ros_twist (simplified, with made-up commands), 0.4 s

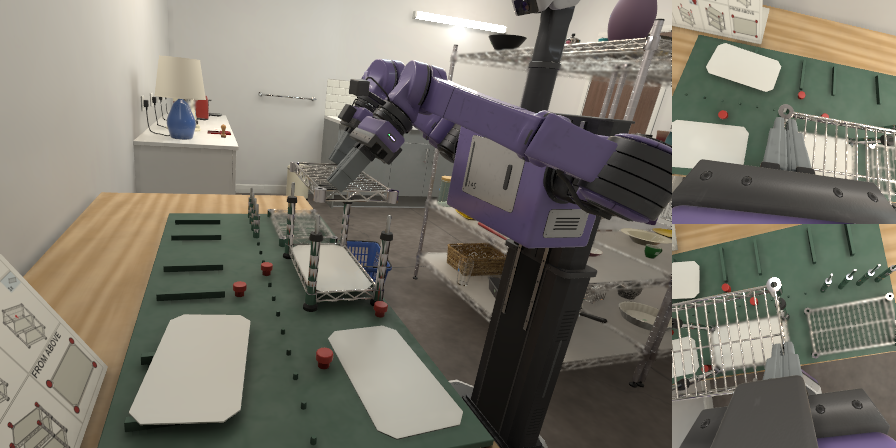R 492 -82 255, 47 0 -88, 0 -100 0, 3. L 560 157 257, 62 0 -79, 0 -100 0, 3. Base. Camera 771 807 407, -30 -90 -32, -95 28 10

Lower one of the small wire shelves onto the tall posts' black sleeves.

right_twist: {linear: {x: -0.002, y: 0.003, z: -0.036}, angular: {x: 0.01, y: -0.02, z: -0.01}}
right_gripper: {position: 0.000}
left_twist: {linear: {x: -0.003, y: 0.001, z: -0.031}, angular: {x: 0.01, y: -0.02, z: -0.01}}
left_gripper: {position: 0.000}
cmd_vel: {linear: {x: 0.000, y: 0.000}, angular: {z: 0.000}}
